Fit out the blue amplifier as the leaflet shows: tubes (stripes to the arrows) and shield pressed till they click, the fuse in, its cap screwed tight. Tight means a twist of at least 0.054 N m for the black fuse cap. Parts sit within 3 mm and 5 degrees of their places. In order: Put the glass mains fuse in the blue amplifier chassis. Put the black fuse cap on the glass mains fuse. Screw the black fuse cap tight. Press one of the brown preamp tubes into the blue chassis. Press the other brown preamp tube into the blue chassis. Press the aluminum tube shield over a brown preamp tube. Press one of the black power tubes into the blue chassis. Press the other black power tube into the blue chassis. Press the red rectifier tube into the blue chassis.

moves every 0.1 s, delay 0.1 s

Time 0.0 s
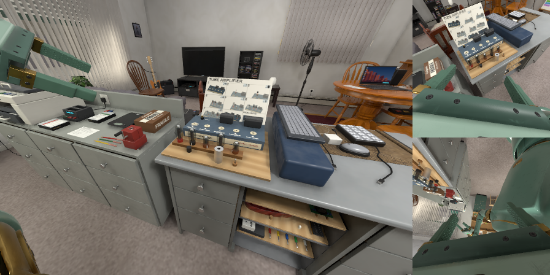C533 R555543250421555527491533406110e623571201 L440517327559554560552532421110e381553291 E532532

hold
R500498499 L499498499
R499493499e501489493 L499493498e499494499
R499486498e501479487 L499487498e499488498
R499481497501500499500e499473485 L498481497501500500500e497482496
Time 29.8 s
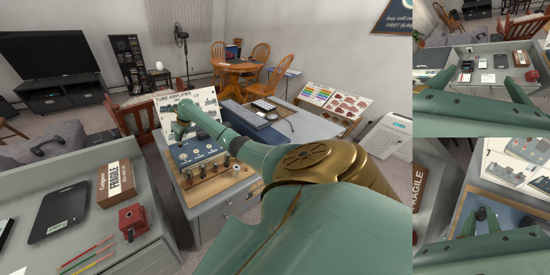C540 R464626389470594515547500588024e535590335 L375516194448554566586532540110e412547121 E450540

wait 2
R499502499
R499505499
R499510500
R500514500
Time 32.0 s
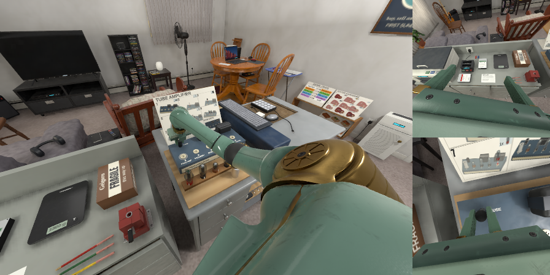C540 R464633389484594529587499550024e530594331 L375516194448554566586532541110e412547122 E450540

hold
hold
R500502499500500500510
hold
hold
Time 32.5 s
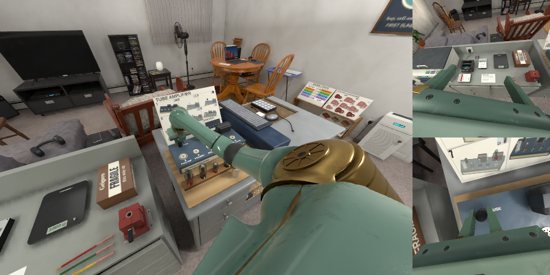C540 R464633389484594529587499549034e530594331 L375516194448554566586532540110e412547121 E450540

hold
R500499500499499500500
R500499500497495497500
R501499499494490493500
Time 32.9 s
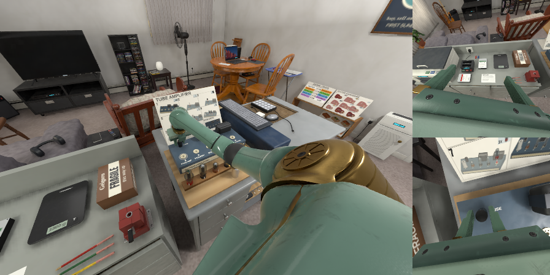C540 R464633389484595528587499550034e530594331 L375516194448554566586532540110e412547121 E450540

R501499499492487492500
R501499499491486492500
R501499498490486492500
R501499498490485493500
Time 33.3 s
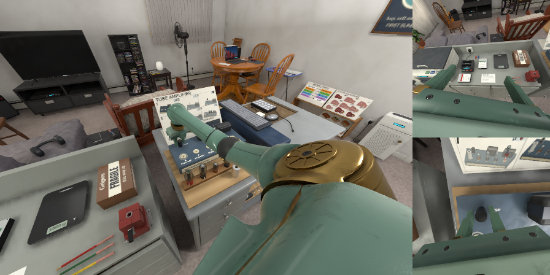C540 R465633389493599512574497568034e522587334 L375516194448554566586532541110e412547121 E450540

R501499499491486494500
R501498499492487494500
R501498499495492496500
hold
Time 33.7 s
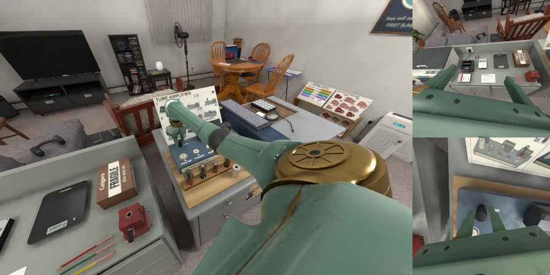C540 R465633388500600501561500580034e516581335 L375516194448554566586532541110e412547121 E450540

hold
hold
R500500500500500500487
hold
hold
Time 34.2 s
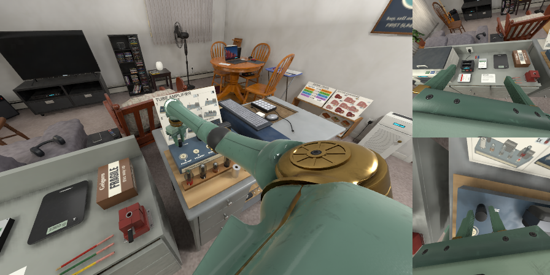C540 R465633388500600500560500580034e514580336 L375516194448554566586532540110e412547121 E450540

hold
hold
hold
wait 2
R501500500500507500497
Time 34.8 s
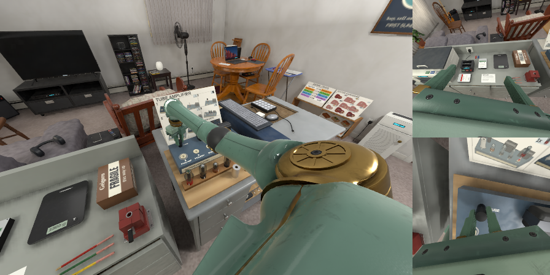C540 R465633388500600500560500580023e514580336 L375516194448554566586532540110e412547121 E450540

R501500500500519500500
R501500500500532500500
R501500500500542500500
R500500499500548500500
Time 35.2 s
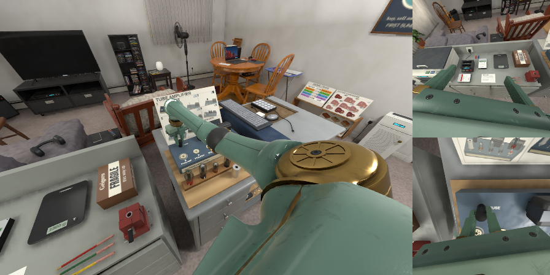C540 R465633388500600500583500555023e514580335 L375516194448554566586532540110e412547121 E450540

R500500499500550500500
R500500499500551500500
R500500499500551500500
R500500499500550500500
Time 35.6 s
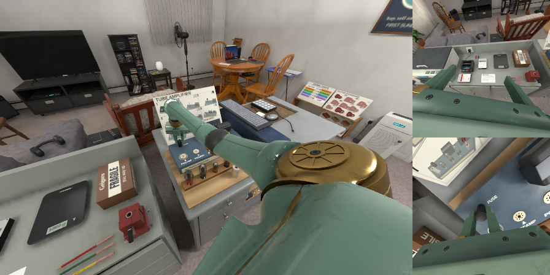C540 R465633388501600501600499494023e513581334 L375516194448554566586532540110e412547121 E450540

R500500499500550500500
R500500499500550500500
R500500499500550500500
R500500499500546500500
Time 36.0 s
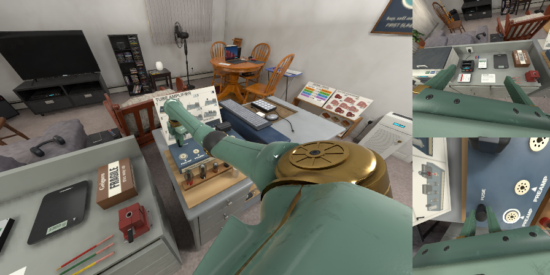C540 R465633388501600501563500422023e510582332 L375516194448554566586532540110e412547121 E450540

R500500499500539500500
R500500499500526500500
R500500499500512501500
hold
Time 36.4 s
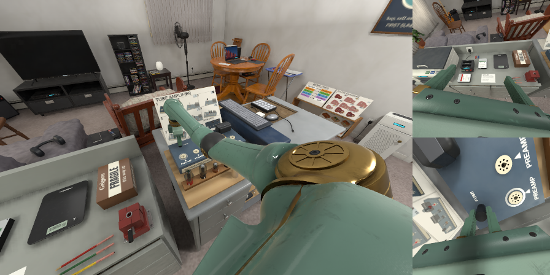C540 R465633388501600500521500402023e509582331 L375516194448554566586532540110e412547121 E450540

hold
R500500500500499500510
hold
hold
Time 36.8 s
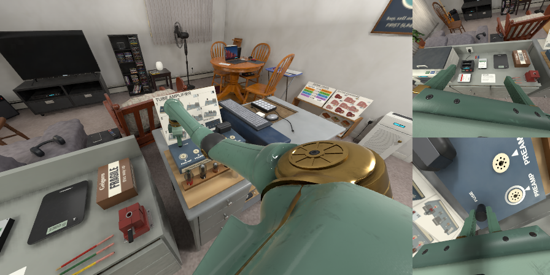C540 R465633388501600501518500402033e509583331 L375516194448554566586532540110e412547121 E450540

hold
R500499500500498500500
R501499500500486500500
R501499500500472500500
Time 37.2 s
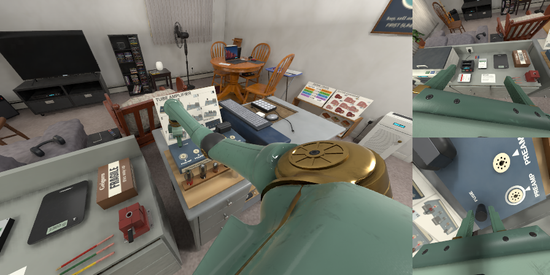C540 R465633388501600500519500402033e509583331 L375516194448554566586532540110e412547121 E450540

R501500500500459500500
R500500500500451500500e506495505
R500499500500447499500
R501499501500446500500
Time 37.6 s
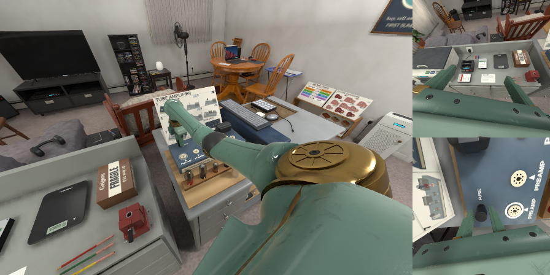C540 R465633389501600501575500434033e511581333 L375516194448554566586532540110e412548121 E450540

R500500500500445500500
R500500500500445500500
R500499500500445500500
R500499500500446500500
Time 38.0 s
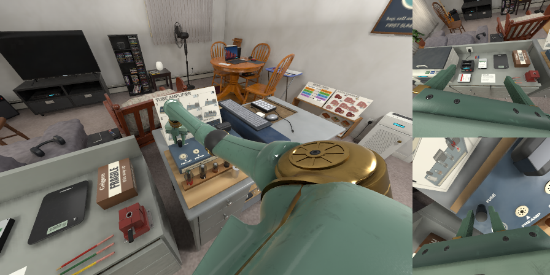C540 R465633389501600501600499508033e513581334 L375516194448554566586532540110e412548121 E450540

R500499499500446500500
R501499499500446500500
R501500500500445499500
R501500500500445499500
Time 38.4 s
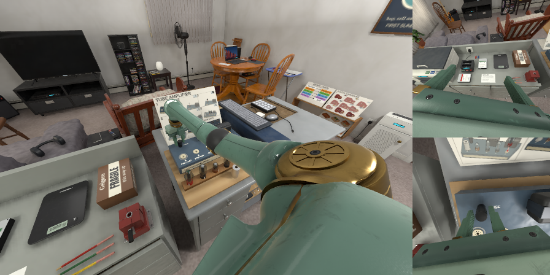C540 R465633389500600501563499577033e514580335 L375516194448554566586532540110e412548121 E450540

R500499499500445500500
R500499500500446500500
R501500500500446500500
R501499500500445500500
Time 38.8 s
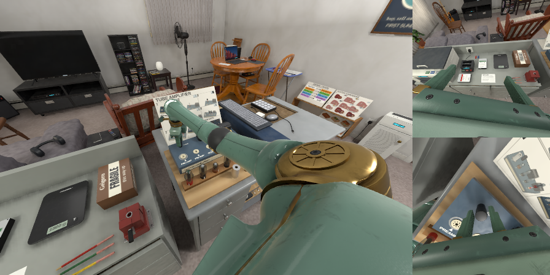C540 R465633388500600501498499600033e515580336 L375516194448554566586532540110e412548121 E450540

R500499500500445500500
R500499500500446500500
R501500500500446500500
R501500500500445500500
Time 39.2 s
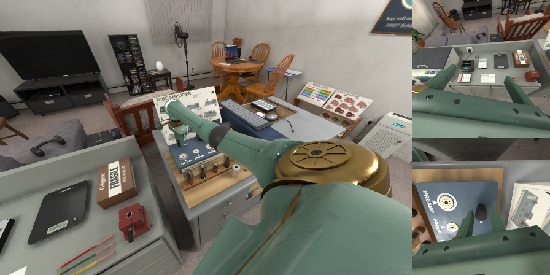C540 R465633388500600500426500568033e516579337 L375516194448554566586532540110e412548121 E450540

R500499500500445500500
R500499500501446500500
R501499500501446500500
R501500500500445500500
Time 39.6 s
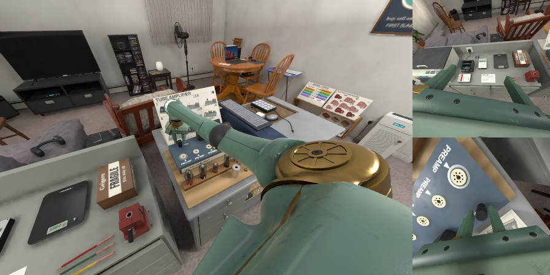C540 R465633388500600501401500484033e517578337 L375516194448554566586532540110e412548121 E450540

R501500500500445500500
R500500500500447500500
R500499500500454500500
R500499500500464500500
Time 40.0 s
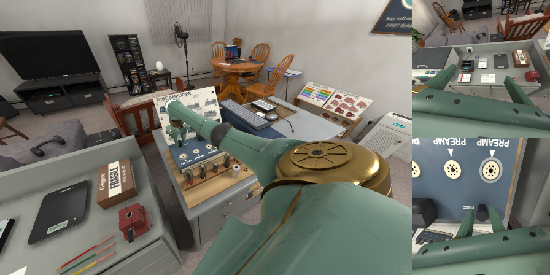C540 R465633389501600500442501419033e517578338 L375516194448554566586532540110e412548121 E450540

R500499500500480500500
R500499500500493500500
hold
hold
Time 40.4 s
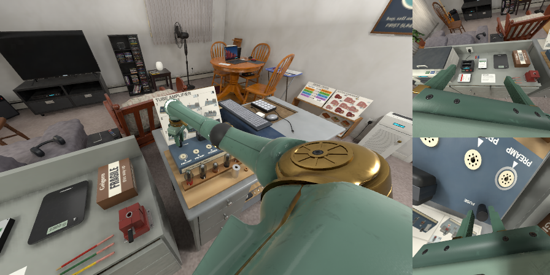C540 R465633389501600500464500407033e517577338 L375516194448554566586532540110e412548121 E450540

R500500500500501500487
hold
R501500500500500500500
hold
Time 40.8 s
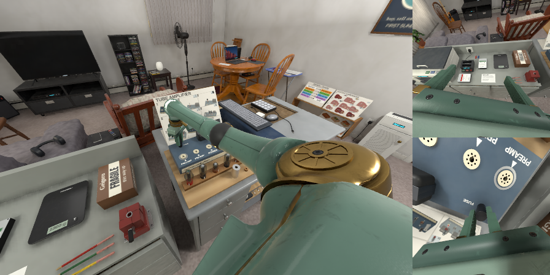C540 R465633388500600500464500407024e517577338 L375516194448554566586532540110e412548122 E450540

R502500501500502500500
R502500501500514500500
R502500500500528500500
R502500500500541500500
R502500500500550500500
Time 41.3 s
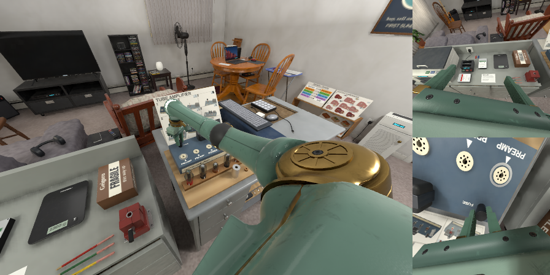C540 R465633388500600500440500420024e517578338 L375516194448554566586532540110e412548121 E450540

R502500500500554499500
R502500500500555499500
R502500500500555500500e501501502
R501500500500555500500
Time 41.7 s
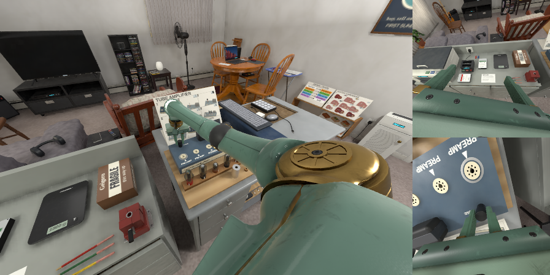C540 R465633388500600500403500476024e516578337 L375516194448554566586532540110e412548121 E450540

R501500500500555499500
R501500500500555500500
R501500500500555500500
R501500500500554500500
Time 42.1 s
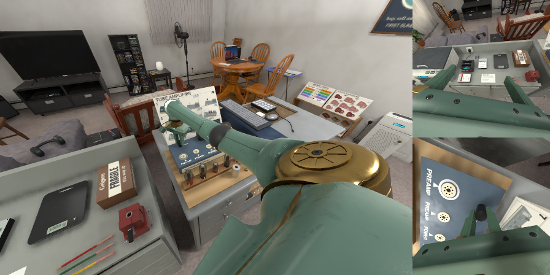C540 R465633388500600501421500562024e516579337 L375516194448554566586532540110e412547121 E450540

R501500500500554500500
R501500500500554500500
R501500500500555500500
R501500500500555500500
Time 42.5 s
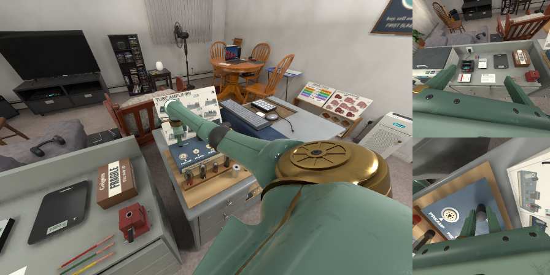C540 R465633388501600501490499599024e515580336 L375516194448554566586532540110e412547121 E450540

R501500500500554500500
R501500500500554500500
R500500500500555500500
R500500500500555500500
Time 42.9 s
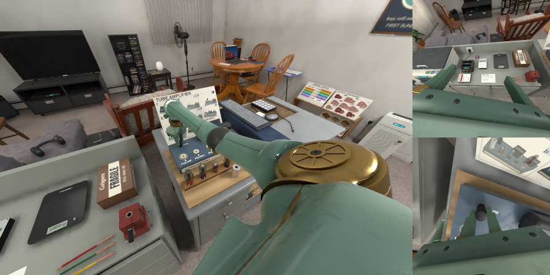C540 R465633388501600500565499576024e514580335 L375516194448554566586532540110e412547121 E450540

R501500500500554500500
R501500500500554500500
R501500500500555500500
R501500500500555500500e499500500
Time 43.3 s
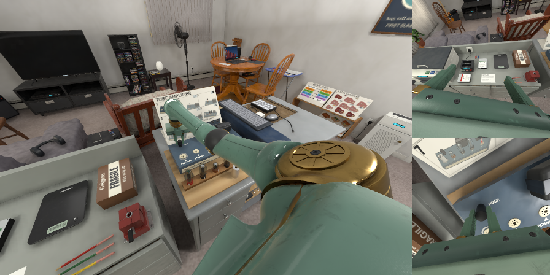C540 R465633388501600500600499507024e512581334 L375516194448554566586532540110e412547121 E450540

R501501500500554500500
R501501500500554500500
R501501500500554500500
R501501500500553500500
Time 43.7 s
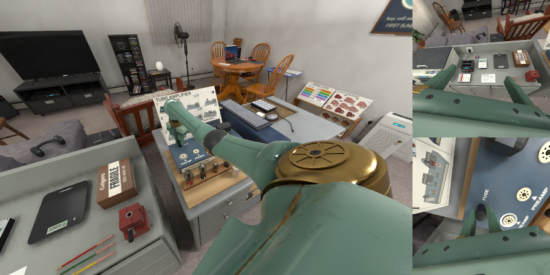C540 R465633389501600500580499440024e512581334 L375516194448554566586532541110e412548122 E450540

R501501500500546500500
R501501500500536500500
R501501500500520500500
R501501500500507500500
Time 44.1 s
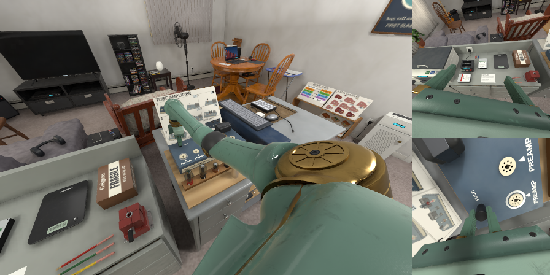C540 R465633389500600500522500402024e510582332 L375516194448554566586532541110e412548122 E450540

hold
hold
R501501500500500500510
hold
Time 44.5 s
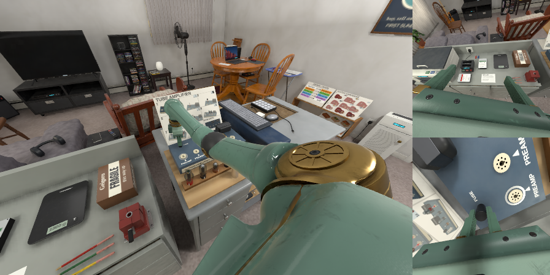C540 R465633389500600500519500402024e510582332 L375516194448554566586532540110e412548122 E450540

R501500500500499500500
hold
R499499500500492500500
R499499500500480500500
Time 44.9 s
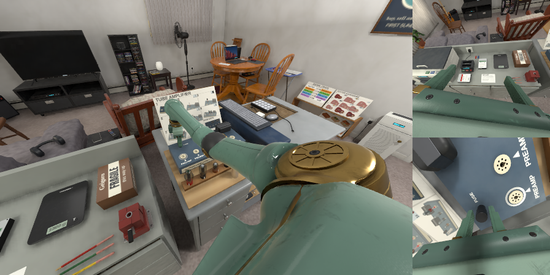C540 R466633389500600500521500402034e510582332 L375516194448554566586532540110e412547121 E450540

R500499500500466500500
R501500500500454500500
R500500500500448501500
R500499500500446501500
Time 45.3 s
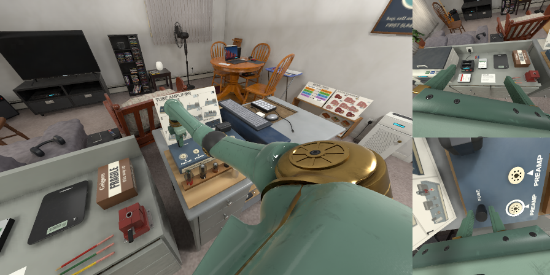C540 R465633389501600500561499421034e510582333 L375516194448554566586532540110e412547121 E450540

R500499500500445500500
R500500500501445500500e506498505
R500500500500446501500
R501499499500446500500
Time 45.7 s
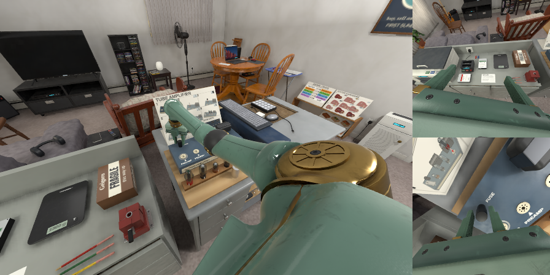C540 R465633389500600501600500499034e513581335 L375516194448554566586532540110e412547121 E450540

R500499499500446500500
R500499500500445500500
R501499500500445501500
R501499500500446501500
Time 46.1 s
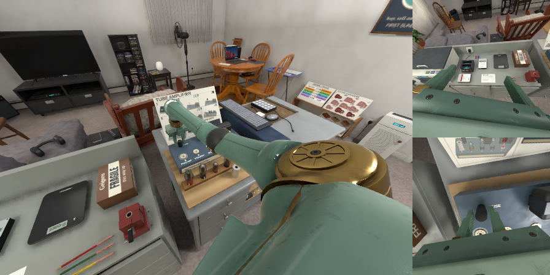C540 R465633389500600500570500572034e515580335 L375516194448554566586532540110e412547121 E450540

R500500499500446500500
R500499499500446500500
R500499500501446500500
R501499500501446501500
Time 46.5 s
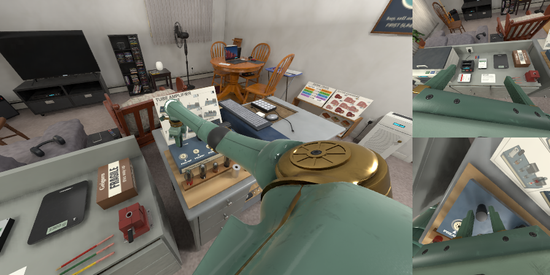C540 R465633388500600500497500600034e515579336 L375516194448554566586532540110e412547121 E450540

R501500500500445500500
R501500500500445500500
R500499500500446500500
R501500500500446500500
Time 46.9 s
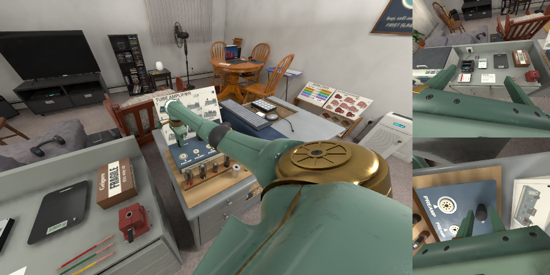C540 R465633388500600499426500567034e516578337 L375516194448554566586532540110e412547121 E450540

R501500500500446500500
R501499500500446501500
R500499500500445501500
R500500500501445501500
